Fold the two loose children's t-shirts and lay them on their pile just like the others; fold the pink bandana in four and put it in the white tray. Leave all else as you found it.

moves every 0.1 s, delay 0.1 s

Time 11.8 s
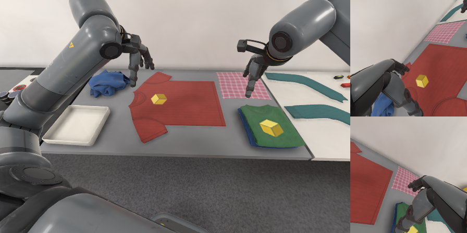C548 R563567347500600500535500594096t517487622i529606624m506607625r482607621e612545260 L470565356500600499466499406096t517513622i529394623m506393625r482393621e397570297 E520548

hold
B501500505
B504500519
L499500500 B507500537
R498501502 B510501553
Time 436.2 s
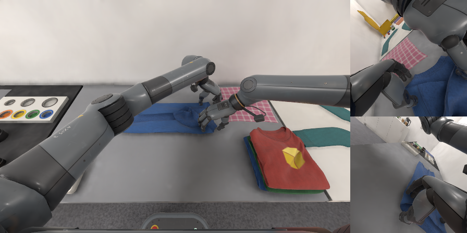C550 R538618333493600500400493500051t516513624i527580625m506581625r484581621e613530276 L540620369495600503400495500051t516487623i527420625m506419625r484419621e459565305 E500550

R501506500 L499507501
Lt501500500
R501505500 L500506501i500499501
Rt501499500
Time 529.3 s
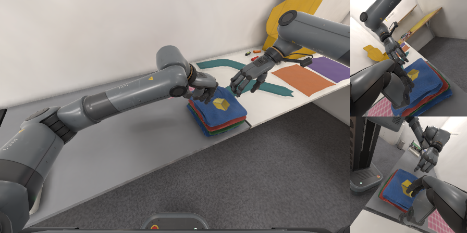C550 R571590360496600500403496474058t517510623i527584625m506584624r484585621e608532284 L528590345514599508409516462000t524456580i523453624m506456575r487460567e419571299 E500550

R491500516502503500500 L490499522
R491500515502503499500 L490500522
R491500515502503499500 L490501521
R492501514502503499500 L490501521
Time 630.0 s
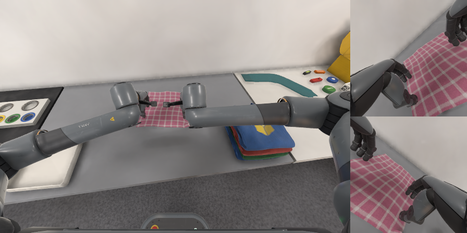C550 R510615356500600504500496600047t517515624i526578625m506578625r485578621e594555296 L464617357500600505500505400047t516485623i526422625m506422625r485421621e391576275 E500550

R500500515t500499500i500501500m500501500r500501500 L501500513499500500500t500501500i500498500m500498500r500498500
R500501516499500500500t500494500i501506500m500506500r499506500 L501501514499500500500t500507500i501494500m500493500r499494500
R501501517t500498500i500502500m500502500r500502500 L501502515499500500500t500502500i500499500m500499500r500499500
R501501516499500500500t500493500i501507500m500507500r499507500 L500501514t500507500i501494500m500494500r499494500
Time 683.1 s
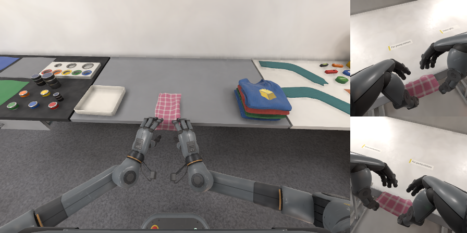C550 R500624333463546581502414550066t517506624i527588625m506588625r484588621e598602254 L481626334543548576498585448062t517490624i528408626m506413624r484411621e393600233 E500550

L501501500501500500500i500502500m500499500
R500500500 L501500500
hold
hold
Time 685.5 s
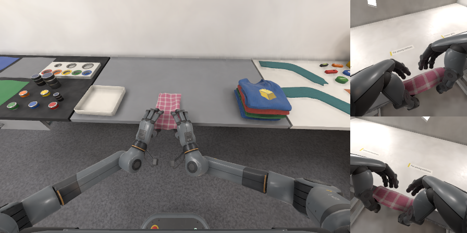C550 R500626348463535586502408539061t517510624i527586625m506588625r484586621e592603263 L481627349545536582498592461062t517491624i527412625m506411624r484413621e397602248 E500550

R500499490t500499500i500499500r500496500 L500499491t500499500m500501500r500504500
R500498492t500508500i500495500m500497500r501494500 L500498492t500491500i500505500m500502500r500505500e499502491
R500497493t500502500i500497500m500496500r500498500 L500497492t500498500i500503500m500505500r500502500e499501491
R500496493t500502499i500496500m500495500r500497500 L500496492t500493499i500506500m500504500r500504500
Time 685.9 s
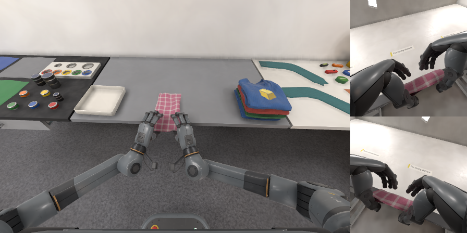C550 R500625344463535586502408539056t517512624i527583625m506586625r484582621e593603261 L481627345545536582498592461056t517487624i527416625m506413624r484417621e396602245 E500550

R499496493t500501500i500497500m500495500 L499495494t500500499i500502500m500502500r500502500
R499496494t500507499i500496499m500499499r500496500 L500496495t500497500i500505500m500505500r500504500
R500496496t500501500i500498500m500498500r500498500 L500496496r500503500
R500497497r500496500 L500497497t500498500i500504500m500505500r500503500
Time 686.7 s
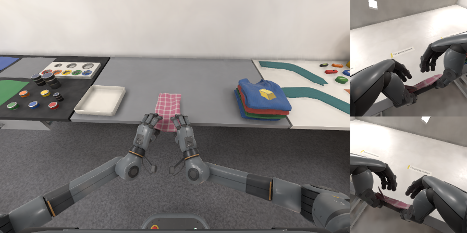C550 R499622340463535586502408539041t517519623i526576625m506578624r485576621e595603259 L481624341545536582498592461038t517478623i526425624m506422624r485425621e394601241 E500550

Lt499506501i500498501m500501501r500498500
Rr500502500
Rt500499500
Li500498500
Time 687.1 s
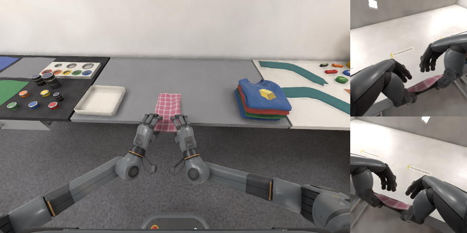C550 R499623340463535586502408539043t517517623i526576625m506577624r485576621e595603259 L481624341545536582498592461040t517481624i526425625m506424625r485424621e394601241 E500550

hold
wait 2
R500499498t500503500i500497500m500497500r500497500 L500499499t500499500i500501500m500501500r500503500
R501499497t501507500i500496500m500498500r500494500 L500499498t501493499i500504499m500502499r501506500
R501499497t500502500i500498500r500498500 L500498497t500497500i500503500m500503500r500502500
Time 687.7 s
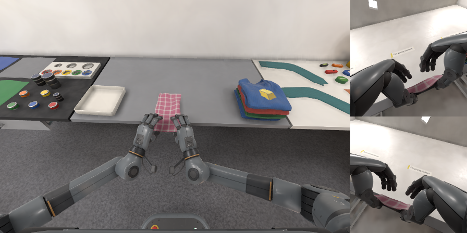C550 R499622340463535586502408539042t517517623i526576625m506576624r485576621e595603259 L481624341545536582498592461042t516483624i526424625m506424625r485424621e394601241 E500550

R500498497t500504500i500495500m500495500r500495500 L500498497t500495500i500505500m500505500r500505500
R500499497499500500500t500503500i500495500 L500499497500499500500t500497500i500504500
R500499498m500495500r500495500 L500499498t500496500i500505500m500505500r500505500
R500499498t500504500i500495500m500495500r500496500 L500499498t500496500i500505500m500505500r500504500
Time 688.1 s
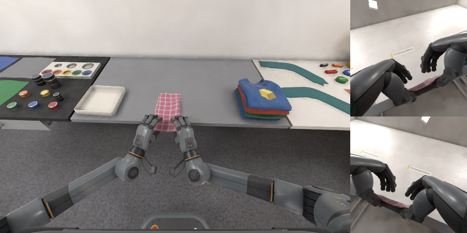C550 R499622339463536586502408539032t517522623i526571625m506572624r485570621e596603258 L481623340544536582498592461032t517477623i526429625m506429625r485430621e394601240 E500550

R500499498t500504500i500495500m500495500r500495500 L500499498i500505500m500505500r500504500
R500499497i500495500m500495500r500495500 L500500497t500497500i500505500m500505500r500504500
Rt500504500i500495500m500495500r500495500 Lt500496500i500505500m500505500r500504500
R499500498t500504500i500496500m500495500r500496500 L500500498i500505500m500505500r500504500
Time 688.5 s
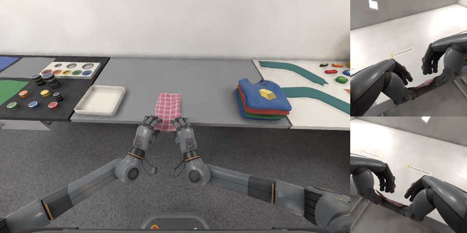C550 R500622338463536586502408540022t517526623i525565625m506566624r486565621e596603258 L481623339544536582499592461022t517474623i525435625m506434625r486435621e394601239 E500550

Rt500504500i500495500m500495500r500495500 Lt500496500i500505500m500505500r500504500
R500500498t500504500i500496500m500495500 L500500498t500496500i500505500m500505500r500505500
Rt500504500i499495500m500495500r500495500 Lt500496500i500505500m500505500r500505500
R500500499t500504500i499495500m500495500r500494500 L500500499t500496500i499506500m500505500r500505500
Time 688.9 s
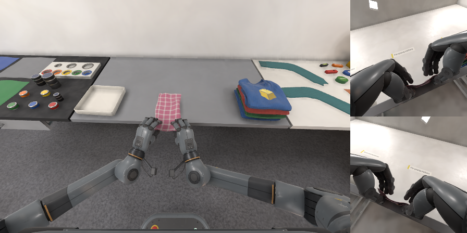C550 R499622337463536586502408539012t517531624i525559625m506560625r486559621e596603257 L481623338544536582499592461012t517469623i525440625m506440625r486440621e393601239 E500550

R500501499t500504500i499494500m500495500 L500500499t500496500i499506500m500506500r500505500
Rt500505500i499494500m500495500r501494500 Lt500496500i499506500m500506500r500505500
Rt500505500i499494499m500495500r501494500 Lt500495500i499506499m500506500r500505500
Rt500505500i499494499m500495500r501494500 L500500500t500495500i500506499m500506500r500505500
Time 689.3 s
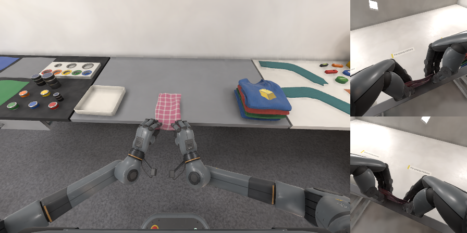C550 R499622337463536586502408539002t517536624i524553625m506554625r487553621e596603257 L481623338544536582499592461001t517465624i524447625m506447625r487446621e393601238 E500550

Rt500506500m500495500 Lt500494499m500505499r500505500
Rt500507500 Lt501489497i499507498m500505498
Rt501516495i499491497m500495497 Lt503474490i499515494m500509495
Rt504530487i499482492m500489494 Lt505463482i498522489m500513492
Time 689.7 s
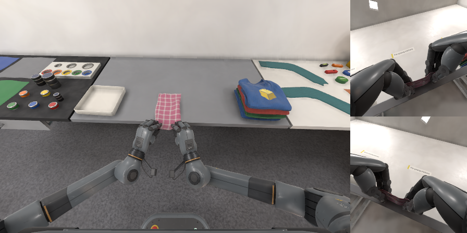C550 R499622337463536586502408539000t517537625i524552625m506551626r487548621e596603257 L481623338544536582499592461000t517465625i524450625m506449626r487452621e393601238 E500550

Rt506540479i498475488m500486492 Lt505461480i498523488m500514491
hold
Lm500515492
Lm500515492
R501498500 L500499500
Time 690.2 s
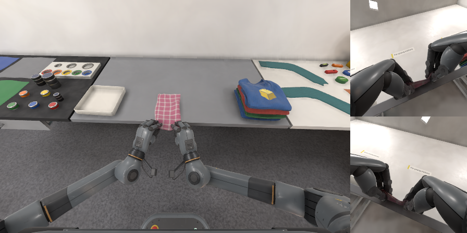C550 R499622337463536586502408539000t515539624i524550625m506551626r487547621e596603257 L481623338544536582499592461000t517464624i524449625m506448627r487452621e393601238 E500550

R501496501499500500500 L500496501499500500500
R500492502497500500500 L500492502497500500500
R500489502496500500500 L500489502496500501500
R500486503494500500500e505495502 L500486503495501501500
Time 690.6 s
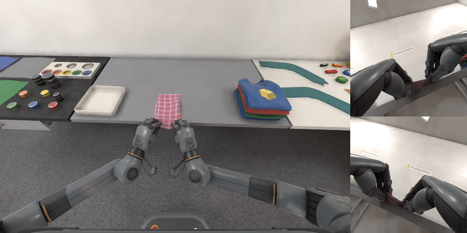C550 R499619337463538585502409542000t515539624i524550625m506551626r487547621e597603257 L481621338544539581498591458000t517464624i524449625m506448627r487452621e393600238 E500550

R501483505493500501500 L500483505493501500500
R501482507491500501500 L500482507491500500500
R500482508489500500500 L500482508489499501500
R500483509488500500500 L500482508488499501500
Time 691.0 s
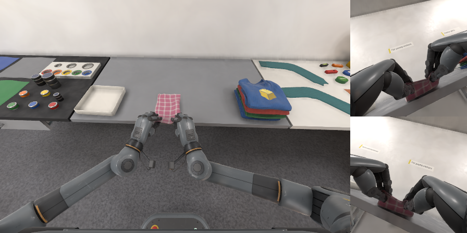C550 R499613340462548579503415553000t515539624i524550625m506551626r487547621e599601257 L481614341544548576497585447000t517464624i524449625m506448627r487452621e392600236 E500550

R501484510488500500500 L499483509489500500500
R501485511489500501500 L499484510489500500500
R500488511489500501500 L500486512489500500500
R500489512488500500500 L500490513488500501500
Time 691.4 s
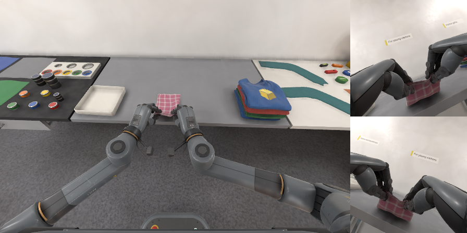C550 R499606344462561569503426567000t515539624i524550625m506551626r487547621e599600259 L481607345544561566497575433000t517464624i524449625m506448627r487452621e396603235 E500550

R500489513488500500500e499491517 L499490513488500501500
R501489514488501500500e499489520 L500490513488500501500
R501491514488501500500 L500491514487499500500
R500493514488500500500 L499493514487499500500
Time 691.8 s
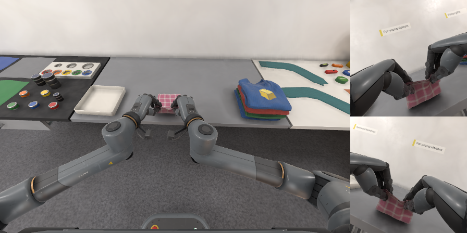C550 R499602349462572557504439579000t515539624i524550625m506551626r487547621e598596266 L481603350543572554496561421000t517464624i524449625m506449626r487452621e389593249 E500550

R500495514488500501500 L499494514488500501500
R500496514488500501500 L500495514488500501500
R500496514488500500500 L500496514488500501500
R500496515488500500500 L500497515488500501500
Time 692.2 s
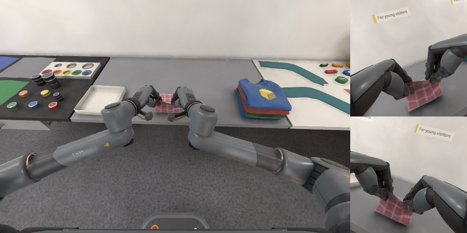C550 R499600355461581543504454589000t515539624i524550625m506551626r487547621e597592273 L481602356543581540496546411000t517464624i524449625m506449626r487452621e386583262 E500550

R501498515488500500500e497484518 L499497515488500500500
R501498515488500500500 L499497515488500500500
R501498514488500500500 L500498514488500501500
R500499514488500500500 L500499515488499501500
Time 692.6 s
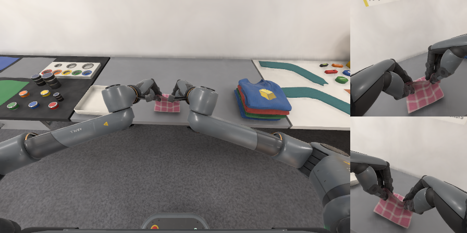C550 R499599361460588528504471596000t515539624i524550625m506551626r487547621e595586281 L481601362542587524495529404000t517464624i524449625m506449626r487452621e387574271 E500550

R500500514488500500500 L500500515488499501500
R501502514488500501500 L500501514488500501500
R501503514488500501500m500485492 L500502514488500500500
R501504514488500500500 L500504514488500500500
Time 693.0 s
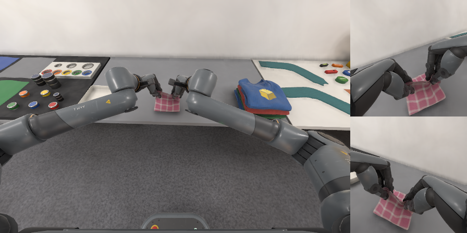C550 R499600367459591511504490599000t515540624i524550625m506551626r487547621e592582287 L481602368541591508495511401000t517464624i524449625m506449626r487452621e390568279 E500550

R501505514488500500500 L500505514488500501500e512488518
R501506514489500500500 L500506514488500501500
R501506514489500500500 L500506514488500500500
R501507513488500500500 L500506513488500500500
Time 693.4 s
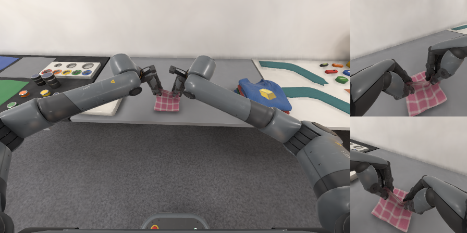C550 R499602372459591495504507600000t515540624i524550625m506551626r487547621e587578292 L481604373540591491495492400000t517464624i524449625m506449626r487452621e395563287 E500550

R500508512488501500500 L500507512489500501500
R500508512488501500500 L500508512489500501500
R501509512488500500500e484490511 L500509512488500501500
R501510511489500500500e485490510 L500509512489500501500
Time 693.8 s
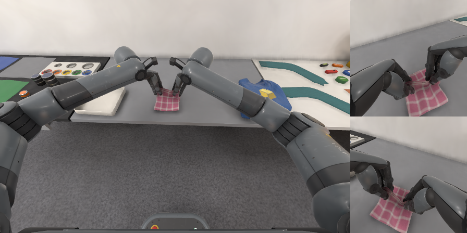C550 R499606377458588478504526596000t515540624i524550625m506551627r487547621e580574297 L481607378540588475495475403000t517464624i524449625m506449626r487452621e403562294 E500550

R500509509491500501500 L500509510491499501500
R500507506493500501500 L500507507493499500500
R500505504495500500500 L500505505495500500500
R501503503496500500500 L500503503496500501500
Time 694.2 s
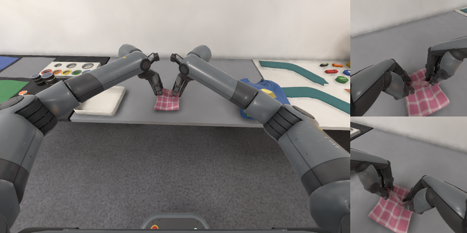C550 R499609381457584467504538592000t515540624i524550625m506551627r487547621e574571301 L482611381539584463496462408000t516464624i524449625m506449626r487452621e411561299 E500550

hold
L499500500500500500500
hold
hold
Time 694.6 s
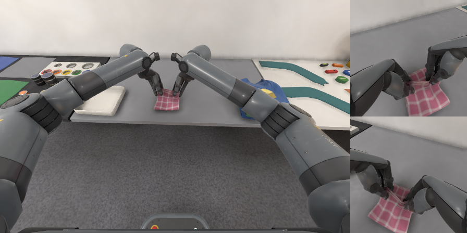C550 R499610381457583464503541591000t515540624i524550625m506551627r487547621e572571302 L481611382539584461496460409000t516464624i524449625m506449626r487452621e413561300 E500550

R500500500
R500501501 L500500501
R500501503 L500500502
R501500505501500499500 L500501503
